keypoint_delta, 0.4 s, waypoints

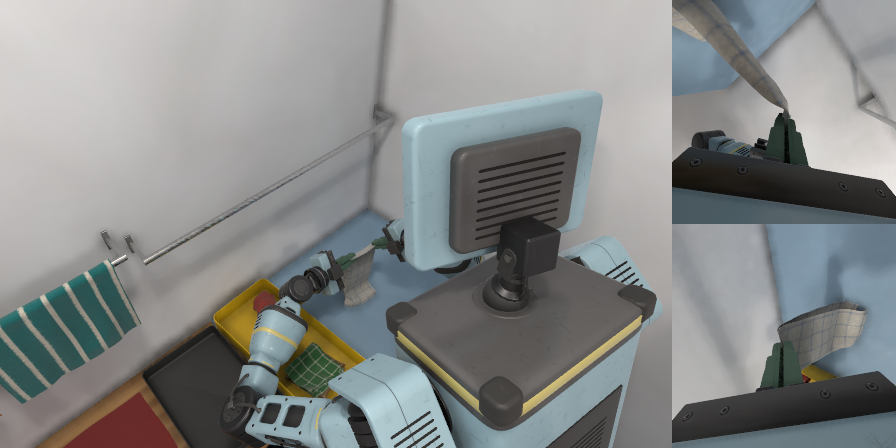R 140 887 830, -59 66 47, 52 75 -40, 2. L 63 897 783, 70 16 70, -35 -78 53, 2. Base. Camera 1099, 2 70 72, 100 -2 0

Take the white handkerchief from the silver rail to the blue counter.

R473529534506511494513515489 L472521540511525486509530476
